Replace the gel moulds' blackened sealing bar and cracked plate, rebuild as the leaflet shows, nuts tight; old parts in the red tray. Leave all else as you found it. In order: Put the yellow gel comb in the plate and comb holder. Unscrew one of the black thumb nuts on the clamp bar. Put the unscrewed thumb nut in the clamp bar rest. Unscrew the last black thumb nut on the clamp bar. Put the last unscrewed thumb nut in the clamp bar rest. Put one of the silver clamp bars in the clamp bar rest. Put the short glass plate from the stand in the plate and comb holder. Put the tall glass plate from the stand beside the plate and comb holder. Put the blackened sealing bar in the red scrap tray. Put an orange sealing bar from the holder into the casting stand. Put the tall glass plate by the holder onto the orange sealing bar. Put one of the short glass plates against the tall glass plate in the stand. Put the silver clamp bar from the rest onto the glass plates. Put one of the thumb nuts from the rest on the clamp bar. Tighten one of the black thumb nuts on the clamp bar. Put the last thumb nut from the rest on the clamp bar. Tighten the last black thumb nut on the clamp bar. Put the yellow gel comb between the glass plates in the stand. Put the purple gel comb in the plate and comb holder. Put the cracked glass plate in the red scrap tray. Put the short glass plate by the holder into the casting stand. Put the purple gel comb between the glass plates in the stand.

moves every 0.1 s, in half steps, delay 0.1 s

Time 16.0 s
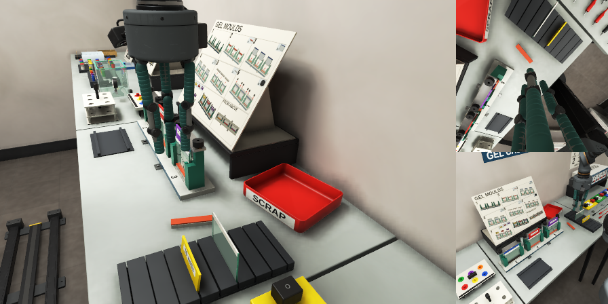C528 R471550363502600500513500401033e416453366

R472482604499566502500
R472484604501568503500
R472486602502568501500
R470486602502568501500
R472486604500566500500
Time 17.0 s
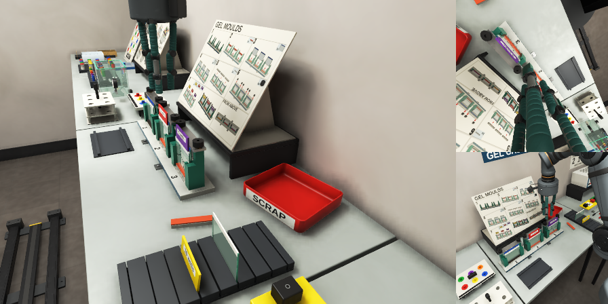C528 R455542419500600500409501457033e402453398

R472496604500568500500
R472502604502568501500
R472510604502568501500
R471522600500566500500
R475536595501562498500
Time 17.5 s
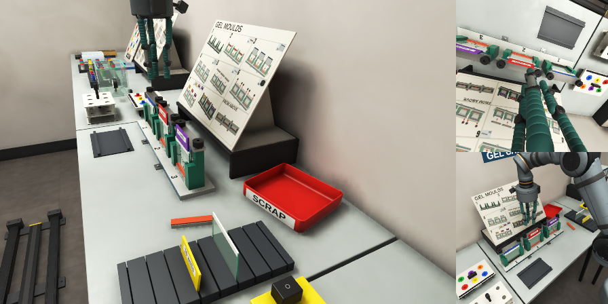C528 R447544447500600500402500519033e400459414

R480554578503550499500
R485568556503538499500
R492570529503522499500
R498562512
R502544501
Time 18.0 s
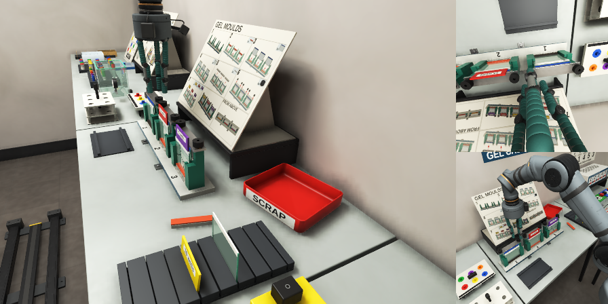C528 R443560461500600500412500547033e400467425

R501528498500500500500
R501512498
R500504500
hold
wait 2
R500500500500500500481
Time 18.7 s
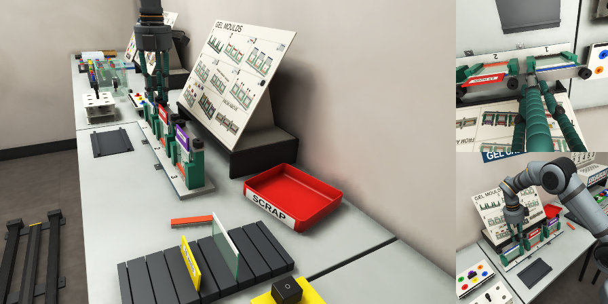C528 R443564461500600500412500547033e401468426

hold
hold
hold
hold
hold
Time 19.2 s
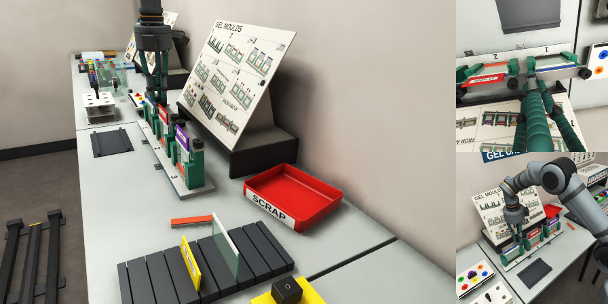C528 R443564461500600500412500547024e401468426

hold
hold
R500498500500492500500
R500498500500452500500
R500498500500406500500
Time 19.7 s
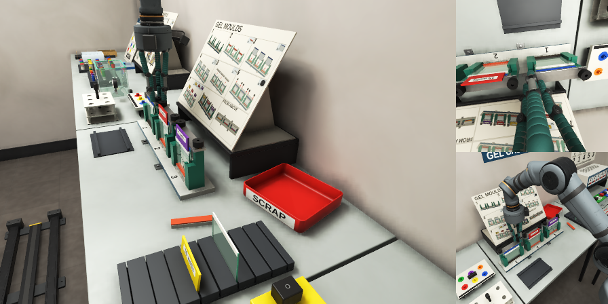C528 R443564461500600500406500534023e401468426

R500498500500384500500
R500498500502382501500
R500498500502382501500
R500498500500382500500
R500498500500382500500
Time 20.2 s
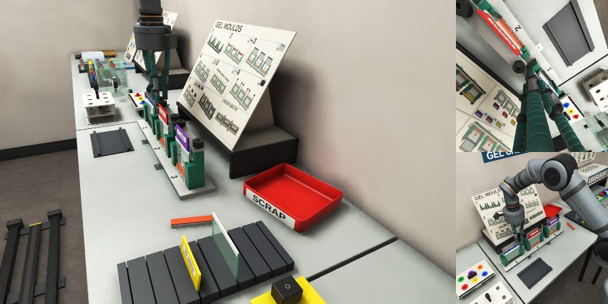C528 R443564461500600501427501432023e403466424

R500498500500382500500
R500498500500380500500
R500498500500380500500
R500498500500382500500
R500498500500382500500
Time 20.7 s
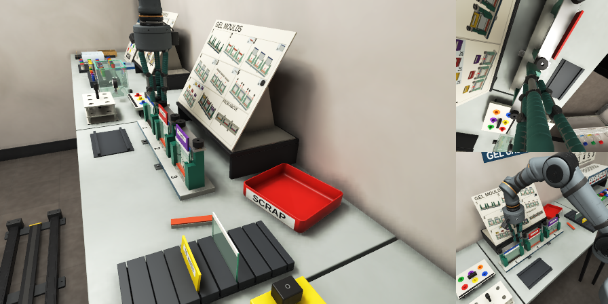C528 R443564461500600501528501404023e405465422

R500498500500382500500
R500498500500382500500
R500498500500382500500
R502498501498382499500
R502498501498382499500
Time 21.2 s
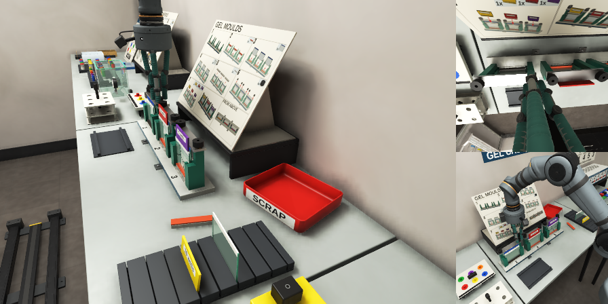C528 R443564461500600501598500482023e407465420

R502498501500380500500
R502498501500380500500
R502498501500382500500
R502498501500382500500
R502498501500382500500
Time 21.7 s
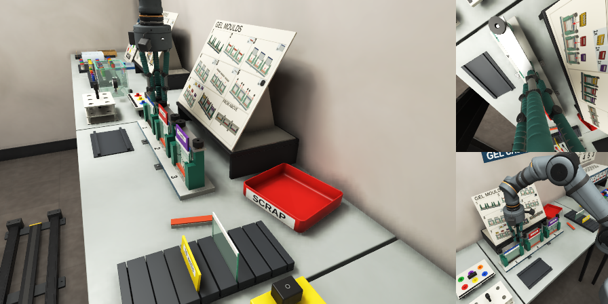C528 R443564461500600501560499580023e409466418

R502498501500382500500
R502498501500390500500
R502498501500430500500
hold
R502498501500496500500
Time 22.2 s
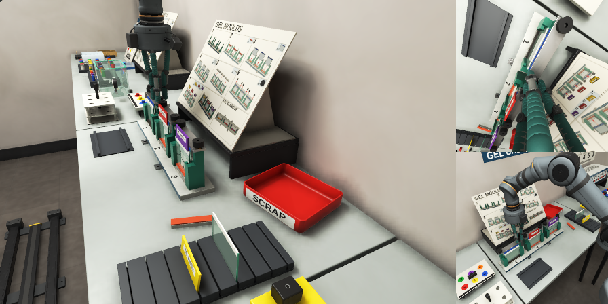C528 R443564461500600501489499599023e410467417

hold
hold
R502498501500502500510
R502498501500502500506
hold
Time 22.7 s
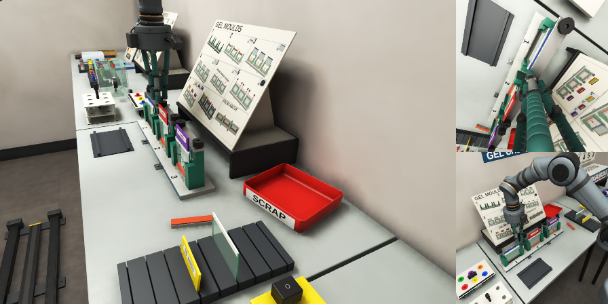C528 R443563461500600501488499599027e410467417

hold
R498502499500508500500
R498502499500548500500
R501500498500590500500
R501500498500610500500
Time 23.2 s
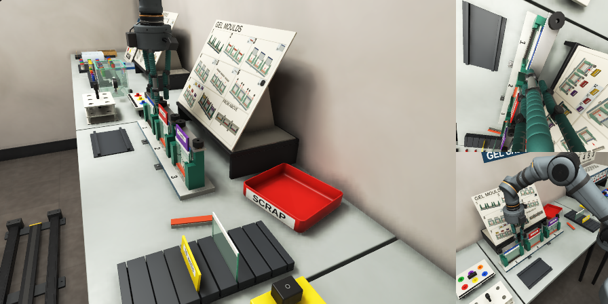C528 R443564460500600501523499597029e410466417

R500500500500614500500
R500500500500614500500e489496513
R499500502500614500500
R497500501498614499500
R500500500498614499500
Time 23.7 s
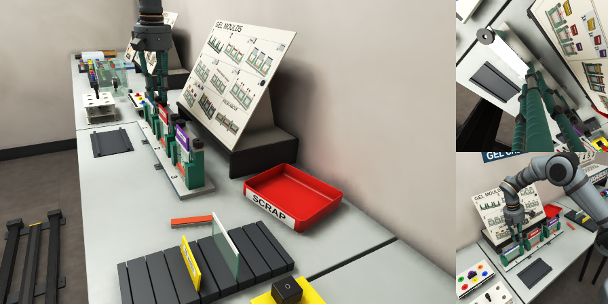C528 R443564461500600500599500517029e407466420

R501500498500614500500
R500500500500614500500
R500500500500614500500
R499500502501614498500
R500500500501614498500
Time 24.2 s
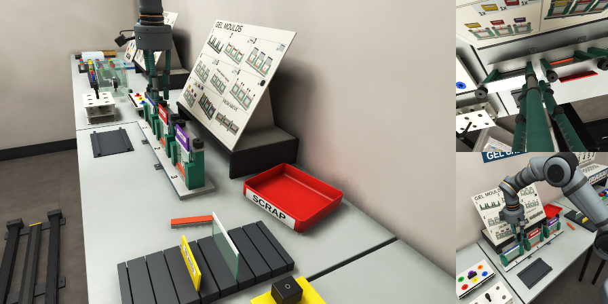C528 R443564461500600501570500429029e406465421

R500498500500614500500
R500500500500614500500
R500500500500614500500
R500500500500614500500
R500500500500614500500
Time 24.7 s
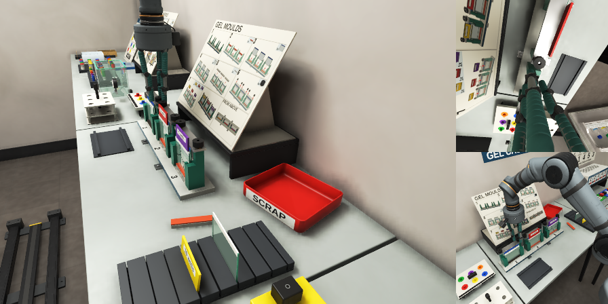C528 R443564461500600501472501404029e404466423

R500500500500614500500
R500500500500614500500
R500500500498612499500
R500500500498606499485
R500500500501566498500
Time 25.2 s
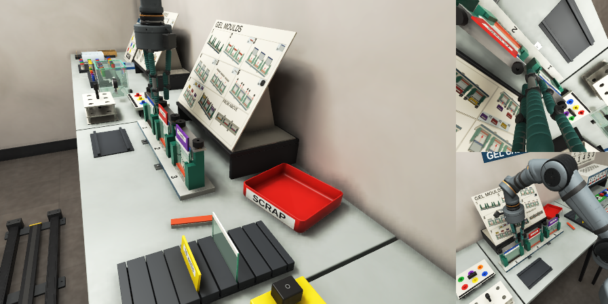C528 R443564461500600501403500476029e402467425

R500500500501524498500
hold
hold
hold
R500500500500490500500
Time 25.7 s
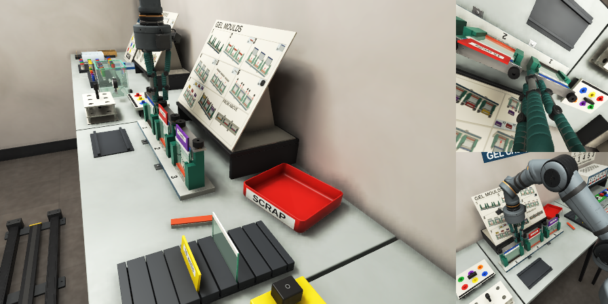C528 R443564461500600501401500487023e401467425

R500500500500450500500
R500500500500406500500
R500500500500384500500
R500500500500380500500
R500500500498380499500
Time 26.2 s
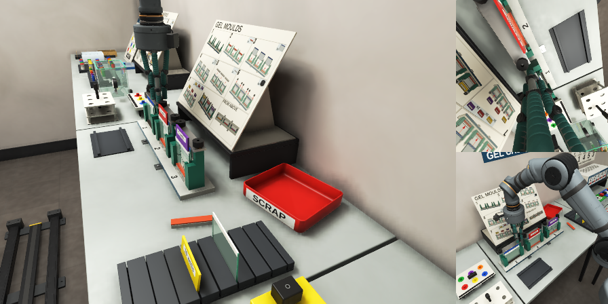C528 R443564461500600501441501419023e403466423

R500500500498380499500
R500500500500380500500
R500500500500380500500
R500500500500380500500
R500498500500380500500
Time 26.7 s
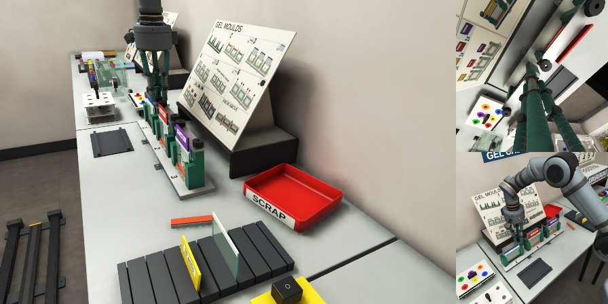C528 R443564461500600501557501418023e406465421

R500500500500380500500
R502500501500380500500
R502500501500380500500
R502500501500380500500
R502500501500380500500
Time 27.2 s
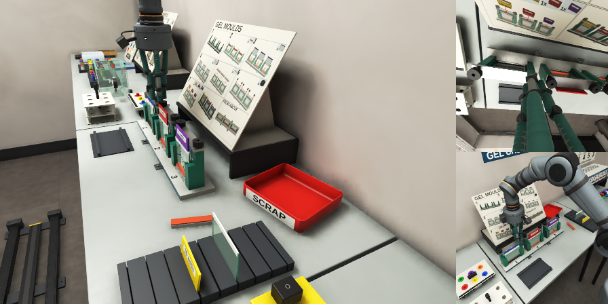C528 R443564461500600501600500504023e408466419

R502500501500380500500
R502500501500380500500
R502500501500380500500
R502500501500380500500
R502500501500380500500
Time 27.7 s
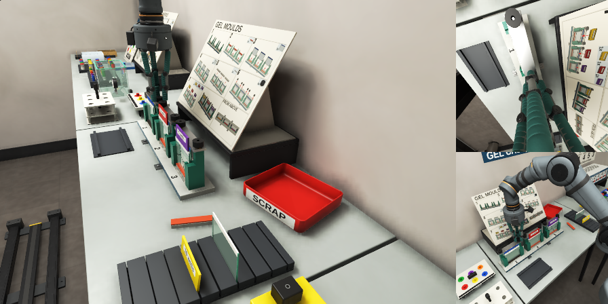C528 R443564461500600501539499592023e409466418

R502500501500380500500
R502500501500390500500
R502500501500430500500
R502500501500474500500
hold
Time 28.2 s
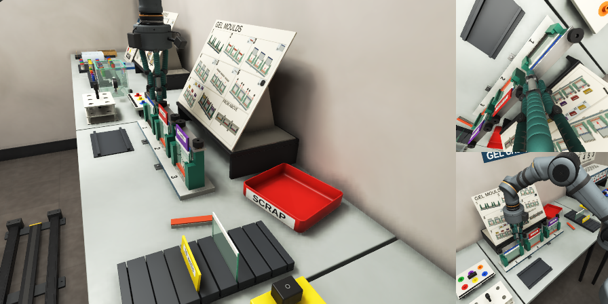C528 R443563461500600501465499594023e410467417

hold
R502500501500500500510
R502500501500500500507
hold
hold
R498500499500510500500
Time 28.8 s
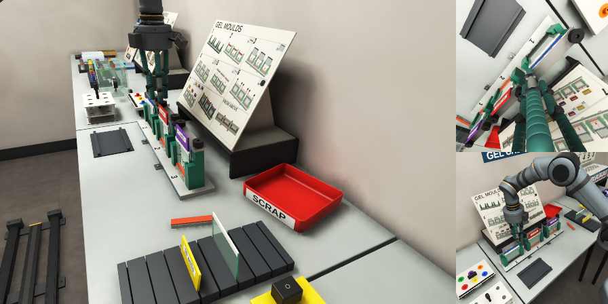C528 R443563461500600501465499594030e410467417

R498500499500550500500
R500500500500594500500
R500500500500616500500
R500500500500620500500e490492511
R498500499500620500500
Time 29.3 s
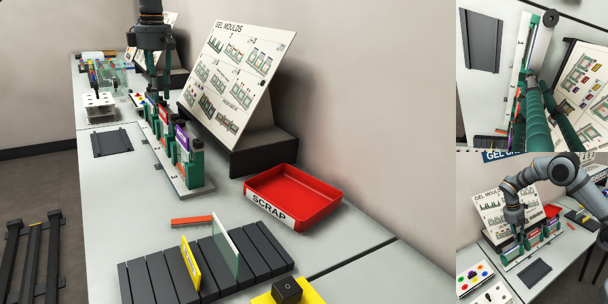C528 R443563460500600501533499594030e409466418

R497500501500620500500
R500500500500620500500
R503500499500620500500
R500500500500618500500
R497500501500618500500
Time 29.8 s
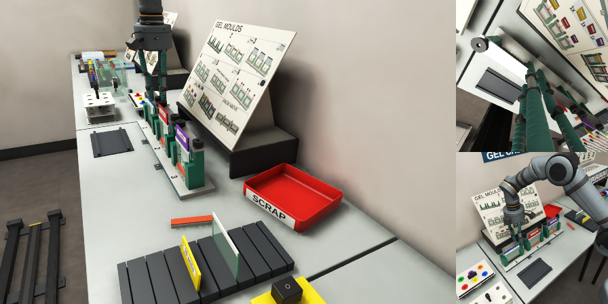C528 R443563460500600501599500511030e407465420

R500500500500620500500
R500500500500620500500
R500500500500620500500
R500500500500620500500
R500500500500620500500
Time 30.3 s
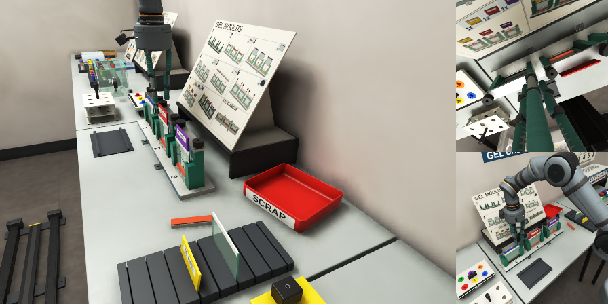C528 R443563461500600501553501416030e405465422

R500500500500620500500
R500500500500618500500
R500500500500618500500
R500498500498620499500
R500498500498620499500
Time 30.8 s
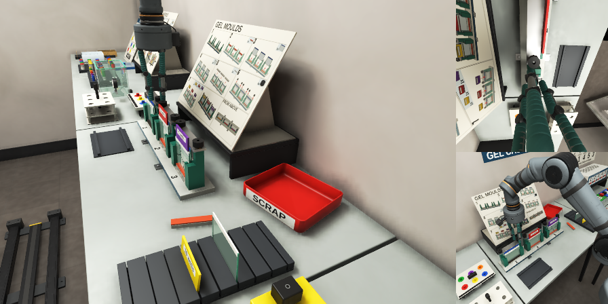C528 R443563460500600501448501415030e403466423

R499500502500620500500
R500502500501612498484
R500500500499570497500
R500500500498524499500
R500500500
